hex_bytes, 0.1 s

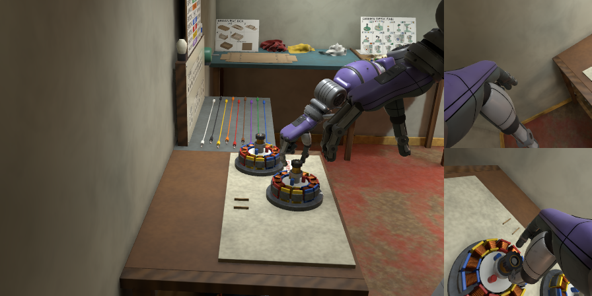R 215 551 1190, 0 100 0, -97 0 -25, 28, tips 8 15 124, 15 72 125, 6 44 74, -10 41 66. L 224 269 629, 0 100 0, 100 0 0, 96, tips 15 12 123, 21 -106 124, 4 -106 125, -13 -107 122. Base. Camera 684, 0 39 92, 100 -1 0

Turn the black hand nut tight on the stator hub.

835763805800800800C5081880B7FF800800800800800800800800800800800800800800800000800800800800800800800800800800800800800800800
